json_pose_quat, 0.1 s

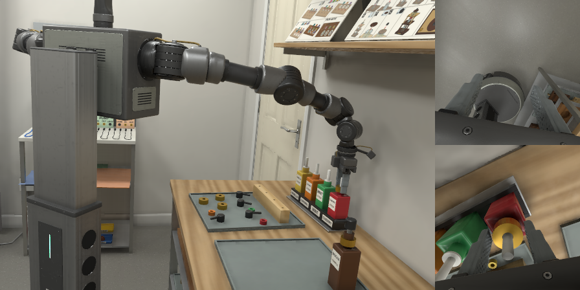R 464 -742 153, 0 0 -100, -88 -48 0, 46. L 427 484 234, 0 0 -100, 70 -72 0, 68. Base. Camera -993 -975 598, 87 44 -22, 47 -88 7
{"right": {"position": [0.464, -0.742, 0.153], "rotation": [0.001, -0.861, 0.508, 0.002], "gripper": 0.046}, "left": {"position": [0.427, 0.484, 0.234], "rotation": [0.001, 0.926, 0.377, 0.002], "gripper": 0.068}, "base": [0.000, 0.000, 0.000]}

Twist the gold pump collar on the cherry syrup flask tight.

{"right": {"rotation": [0.000, -0.965, 0.263, 0.002]}, "left": {"rotation": [0.001, 0.926, 0.378, 0.002]}}
